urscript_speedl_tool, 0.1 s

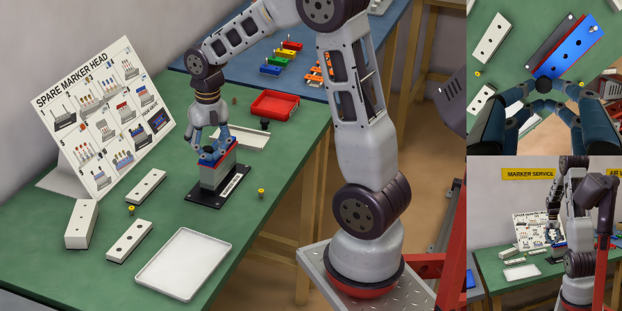R -61 932 1389, 1 100 0, 94 -1 34, 22, tips 18 -20 147, 18 18 147, -18 6 143, -18 -6 143. Base. Camera 1078, 0 56 83, 100 0 0

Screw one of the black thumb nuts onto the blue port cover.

speedl(in_tool([0.010, -0.037, 0.001, 0.06, -0.07, 2.21]), a=5)
rq_move(241)
set_thumb([0.000, 0.000, 0.000])
set_index([0.000, 0.000, 0.000])
set_middle([0.000, 0.000, 0.000])
set_ring([0.000, 0.000, 0.000])
set_base([0.000, 0.000, 0.00])
